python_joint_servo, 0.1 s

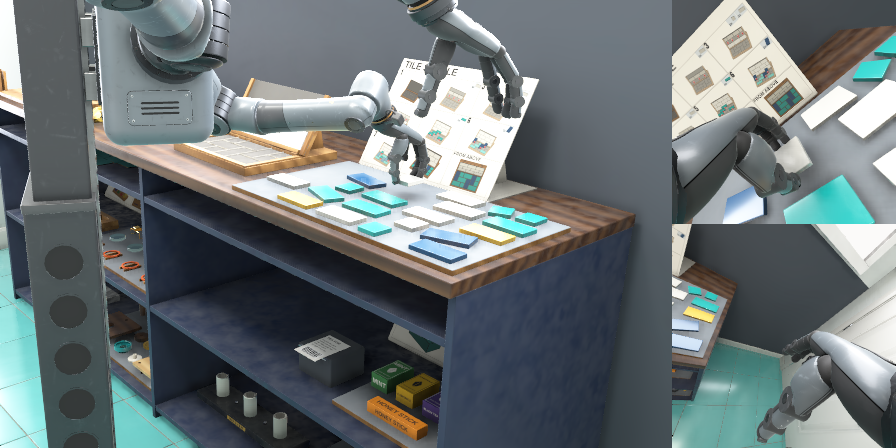R joints 83 133 -79 121 -73 54 -172, 432 -388 332, 0 -1 -100, 100 0 0, 96, tips 17 -13 122, 29 106 123, 6 107 125, -18 107 121. L joints 21 37 -34 105 8 -82 66, 599 225 60, 2 1 -100, -92 -39 -2, 46, tips 17 -15 124, 26 -78 125, 6 -77 125, -13 -41 58. Torso joints 678. Base. Camera -33 -1364 528, 27 91 -33, 96 -28 3
right.servo_j([1.455, 2.323, -1.376, 2.117, -1.273, 0.949, -3.005])
right.gripper.move(0.096)
right.move_thumb(0.017, -0.013, 0.122)
right.move_index(0.029, 0.106, 0.123)
right.move_middle(0.006, 0.107, 0.125)
right.move_ring(-0.018, 0.107, 0.121)
left.servo_j([0.363, 0.651, -0.599, 1.841, 0.140, -1.439, 1.150])
left.gripper.move(0.046)
left.move_thumb(0.017, -0.015, 0.124)
left.move_index(0.026, -0.078, 0.125)
left.move_middle(0.006, -0.077, 0.125)
left.move_ring(-0.013, -0.041, 0.058)
torso.move(0.678)
base.move(0.000, 0.000, 0.000)

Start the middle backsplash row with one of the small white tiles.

right.servo_j([1.454, 2.323, -1.378, 2.117, -1.275, 0.947, -3.005])
left.servo_j([0.226, 0.792, -0.535, 1.980, 0.127, -1.304, 1.112])
left.gripper.move(0.031)
left.move_thumb(0.018, -0.026, 0.122)
left.move_index(0.026, -0.073, 0.124)
left.move_middle(0.006, -0.072, 0.124)
left.move_ring(-0.013, -0.041, 0.057)
